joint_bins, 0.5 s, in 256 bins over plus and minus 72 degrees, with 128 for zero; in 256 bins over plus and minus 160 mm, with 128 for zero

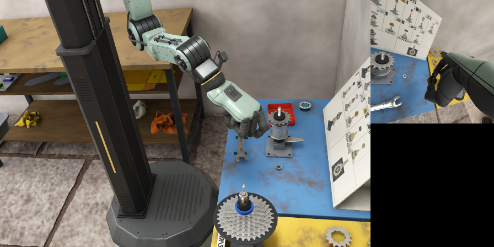R joints 54 7 100 14 -70 -21, 449 -396 993, 4 -1 -100, 83 -55 4, 10, tips 23 35 128, 24 76 130, 8 54 76, -14 52 67. Torso joints 839. Base. Camera 490 -1179 1679, -20 76 -62, 98 14 -14

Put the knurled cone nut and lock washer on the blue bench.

128 126 105 112 157 153 0 128 128 128 128 128 128 128 128 128 128 128 128 128 128 128 128
